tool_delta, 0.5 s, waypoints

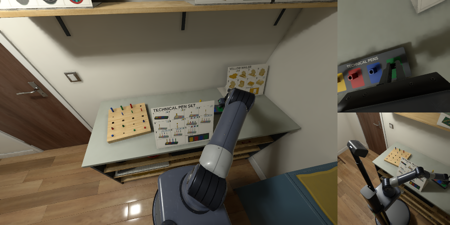R 460 719 688, -1 93 35, 100 -1 5, 14. Base. Head -9 49. Camera 1598, 0 76 65, 100 0 0

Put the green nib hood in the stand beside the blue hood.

R497500506501500499516 B500500500
